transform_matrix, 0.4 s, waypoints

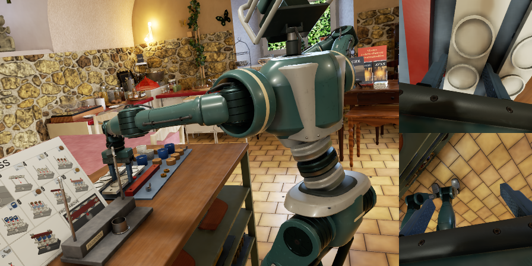R 350 -329 982, 0 0 -100, 0 -100 0, 110. L 603 340 893, 0 0 -100, 81 59 0, 58. Base. Camera -546 827 1341, 76 -60 -25, -64 -76 -13
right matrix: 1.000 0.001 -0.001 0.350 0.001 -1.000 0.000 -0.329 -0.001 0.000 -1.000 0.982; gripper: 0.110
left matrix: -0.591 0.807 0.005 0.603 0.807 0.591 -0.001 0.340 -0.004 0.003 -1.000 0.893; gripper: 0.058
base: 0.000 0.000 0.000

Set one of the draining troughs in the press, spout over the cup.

right matrix: 1.000 0.001 0.000 0.349 0.001 -1.000 0.000 -0.330 0.000 0.000 -1.000 0.982
left matrix: -0.592 0.806 0.008 0.604 0.806 0.592 -0.003 0.340 -0.007 0.005 -1.000 1.043; gripper: 0.049
base: 0.000 0.000 0.001
